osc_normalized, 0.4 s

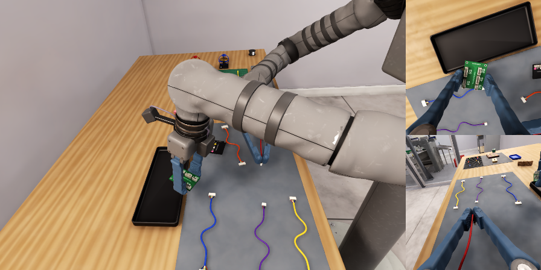R 498 -9 57, 16 92 -36, 99 -17 0, 0. L 696 38 79, 16 -11 -98, -65 -76 -2, 43. Camera 684 427 501, -7 -79 -61, -98 15 -8

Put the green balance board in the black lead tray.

[0.007, 0.047, -0.115, 0.000, 0.000, 0.000, 1.00, 0.258, 0.016, -0.111, -0.056, -0.034, 0.401, 0.46]
